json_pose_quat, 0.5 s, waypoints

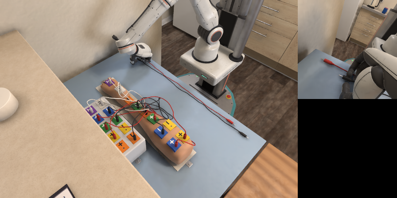R 422 -251 -1, -1 -26 -97, -100 0 1, 8, tips 25 46 155, 25 88 156, 9 61 105, -14 57 93, -30 55 84. Base. Camera 1013 553 860, -39 -48 -79, -74 67 -3
{"arm": {"position": [0.422, -0.251, -0.001], "rotation": [0.096, 0.700, -0.702, 0.091], "gripper": 0.008, "thumb": [0.025, 0.046, 0.155], "index": [0.025, 0.088, 0.156], "middle": [0.009, 0.061, 0.105], "ring": [-0.014, 0.057, 0.093], "little": [-0.030, 0.055, 0.084]}, "base": [0.000, 0.000, 0.000]}

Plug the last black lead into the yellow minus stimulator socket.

{"arm": {"position": [0.420, -0.250, -0.005], "rotation": [0.094, 0.700, -0.701, 0.092], "gripper": 0.007, "thumb": [0.024, 0.047, 0.154], "index": [0.025, 0.087, 0.156], "middle": [0.009, 0.062, 0.106], "little": [-0.030, 0.056, 0.084]}}
